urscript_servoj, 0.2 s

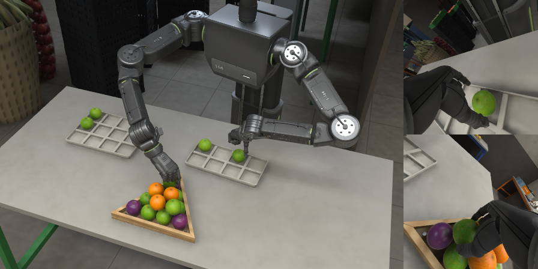R joints 84 20 -108 72 123 -42 -55, 543 11 96, -1 0 -100, 1 100 0, 31, tips 14 10 104, 13 69 106, 5 38 53, -8 36 47, -18 35 43. L joints 45 60 -82 136 82 -59 -55, 236 111 74, 0 -1 -100, 51 86 0, 47, tips 13 1 105, 12 -80 105, 5 -37 62, -8 -33 55, -18 -33 50. Torso joints 781. Base. Camera 1379 690 1191, -64 -42 -64, -56 83 1
servoj([1.4584, 0.3408, -1.8863, 1.2505, 2.1382, -0.7388, -0.9607]) # right
rq_move(158) # right
set_thumb([0.014, 0.010, 0.104]) # right
set_index([0.013, 0.069, 0.106]) # right
set_middle([0.005, 0.038, 0.053]) # right
set_ring([-0.008, 0.036, 0.047]) # right
set_little([-0.018, 0.035, 0.043]) # right
servoj([0.7834, 1.0481, -1.4238, 2.3650, 1.4246, -1.0363, -0.9522]) # left
rq_move(105) # left
set_thumb([0.013, 0.001, 0.105]) # left
set_index([0.012, -0.080, 0.105]) # left
set_middle([0.005, -0.037, 0.062]) # left
set_ring([-0.008, -0.033, 0.055]) # left
set_little([-0.018, -0.033, 0.050]) # left
set_torso([0.781])
set_base([0.000, 0.000, 0.0000])

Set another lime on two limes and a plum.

servoj([1.4504, 0.3397, -1.8863, 1.2470, 2.1332, -0.7308, -0.9643]) # right
rq_move(206) # right
set_thumb([0.014, 0.022, 0.103]) # right
set_index([0.014, 0.057, 0.105]) # right
set_middle([0.005, 0.037, 0.054]) # right
set_ring([-0.009, 0.036, 0.047]) # right
servoj([0.7830, 1.0488, -1.4237, 2.3647, 1.4253, -1.0357, -0.9535]) # left
set_thumb([0.012, 0.002, 0.105]) # left
set_base([0.000, 0.000, 0.0001])
